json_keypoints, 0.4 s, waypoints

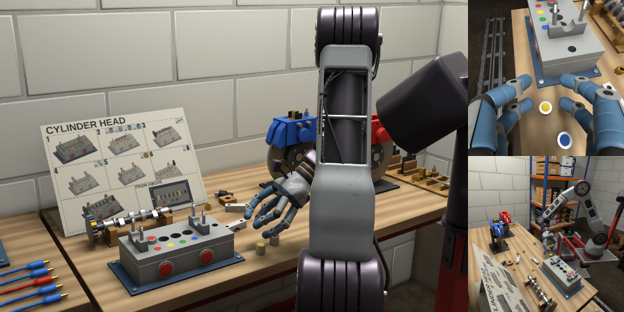R 371 -415 80, 74 18 -64, 25 -97 1, 35, tips 18 -25 146, 18 26 146, -18 26 146, -18 -26 146. Base. Camera 550 650 591, -11 -95 -30, -99 12 -1
{"arm": {"points": [281.9, -437.4, 157.3, 364.3, -388.7, 79.8, 377.9, -442.1, 80.3], "thumb": [18.4, -25.5, 146.3], "index": [18.4, 25.6, 146.3], "middle": [-18.4, 25.6, 146.3], "ring": [-18.4, -25.6, 146.1]}, "base": [0.0, 0.0, 0.000]}

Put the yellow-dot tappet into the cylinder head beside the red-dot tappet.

{"arm": {"points": [282.7, -434.6, 117.5, 364.8, -386.0, 39.6, 378.3, -439.3, 40.1], "thumb": [18.4, -25.3, 146.1], "index": [18.4, 25.4, 146.1], "middle": [-18.4, 24.6, 146.3], "ring": [-18.4, -24.6, 146.1]}}
